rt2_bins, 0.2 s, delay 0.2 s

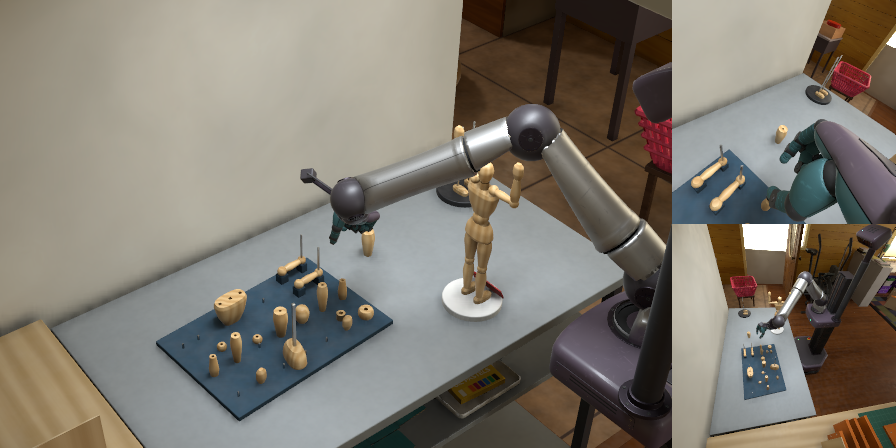R 631 271 186, 32 13 -94, 39 -92 0, 19, tips 15 23 124, 16 70 125, 6 43 74, -10 40 66, -22 39 60. Base. Camera -703 1328 1517, 62 -49 -61, -62 -79 0

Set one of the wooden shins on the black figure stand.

0 126 135 107 128 127 129 205 128 128 128 128 128 128 128 128 128 128 128 128 128 128 128 128 128 128
